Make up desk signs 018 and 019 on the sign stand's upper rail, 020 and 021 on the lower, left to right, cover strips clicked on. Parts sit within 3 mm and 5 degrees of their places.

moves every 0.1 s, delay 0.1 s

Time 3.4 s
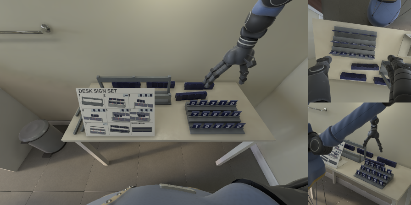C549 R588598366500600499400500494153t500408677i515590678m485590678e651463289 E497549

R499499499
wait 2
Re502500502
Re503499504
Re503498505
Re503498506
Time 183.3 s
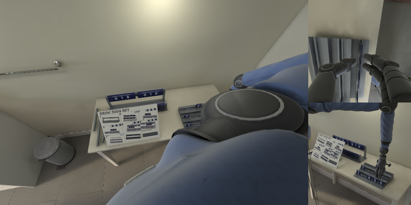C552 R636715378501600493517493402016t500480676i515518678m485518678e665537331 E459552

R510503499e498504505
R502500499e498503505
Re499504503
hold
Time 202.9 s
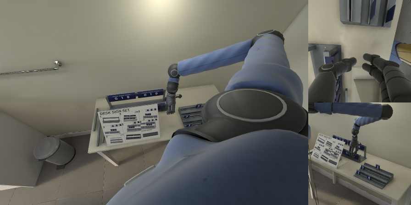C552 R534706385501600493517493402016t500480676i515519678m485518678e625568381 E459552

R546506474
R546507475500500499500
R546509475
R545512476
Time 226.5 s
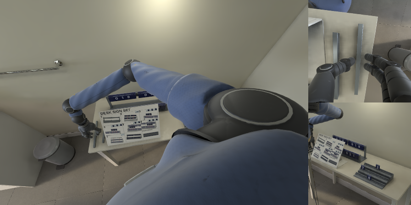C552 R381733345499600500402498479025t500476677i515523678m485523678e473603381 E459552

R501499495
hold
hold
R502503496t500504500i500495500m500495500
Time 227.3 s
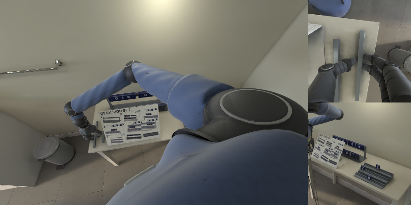C552 R382735342498600499402498479016t500480676i515518678m485518678e474605381 E459552

R500500498i500494500m500494500
Rt500499500i500498499m500499499
Rt500512495i500490496m500490496
Rt500525488i500481491m500481491
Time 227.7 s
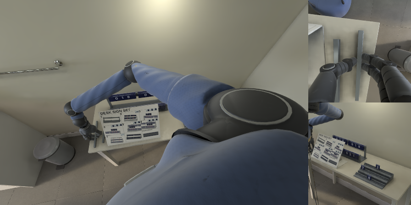C552 R382735342498600499402498479011t500481677i515514678m485515679e474605381 E459552

Rt500534481i500474487m500474487
R500498499m500474487
R500489499i500474487
R500478501t500531483m500473487
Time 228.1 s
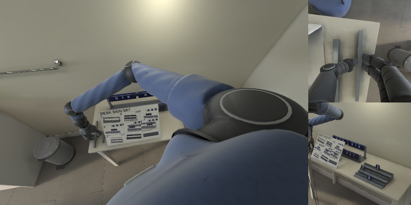C552 R383735342498600499402498479006t500485675i515513678m485513678e474605381 E459552

R501468510500499500500
R503462521500498499500
R505459529500494499500e510470517
R507459533500490499500e512467518
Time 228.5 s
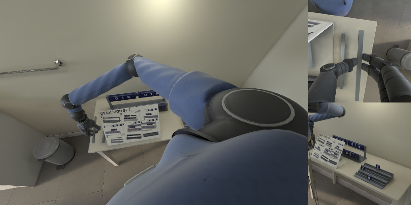C552 R383721348498600499403498477006t500485675i515513678m485513678e477598386 E459552

R510460536500488500500e515468518
R514462536500486500500
R521466536500484499500
R529471535500482499500
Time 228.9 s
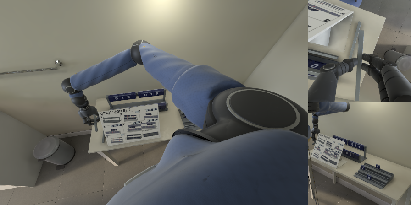C552 R388705363498600499409497458006t500485675i515513678m485513678e485584394 E459552

R536478533500481500500
R541485530499481500500e540482517
R546491525499480499500e541484515
R549495522500479499500e543487513
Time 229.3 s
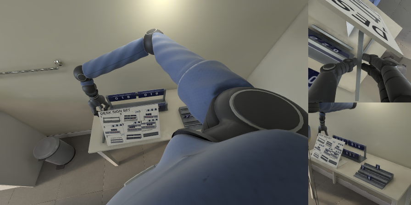C552 R402698376498600497422497437006t500485675i515513678m485513678e501575402 E459552

R551498518500480500500e546492511
R551499515500480500500e549491510
R552501512499480500500e549492508
R553502511499481500500
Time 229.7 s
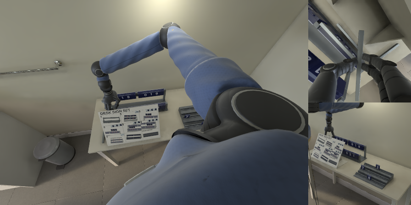C552 R426697385499600497448497415006t500485675i515513678m485513678e521569407 E459552

R553502510500481500500
R554503509500481500500
R553503509499482500500e550493500
R553503509499483500500
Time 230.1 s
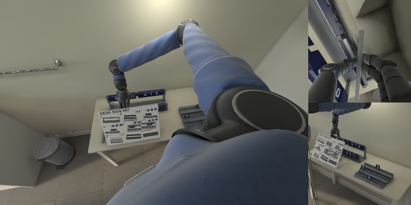C552 R449698390499600495474495403006t500485675i515513678m485513678e543566409 E459552

R553503509500484500500
R554504509500485500500
R553505509499486500500e547496492
R553506509499487500500e548496490
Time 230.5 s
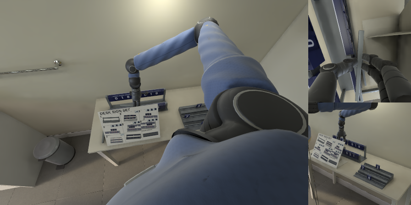C552 R469700394500600495495495400006t500485675i515513678m485513678e564564407 E459552

R553507509500488500500e548498488
R552508510500490500500e545499487
R548509511500493500500e540499487
R544511510500496500500e536500487
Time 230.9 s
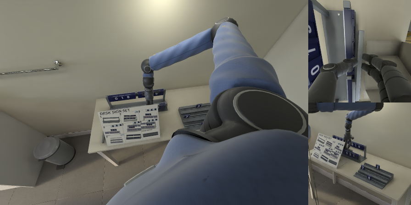C552 R494704399500600493514493401006t500485675i515513678m485513678e584563403 E459552

R534509508
R523506505
R511502501
hold
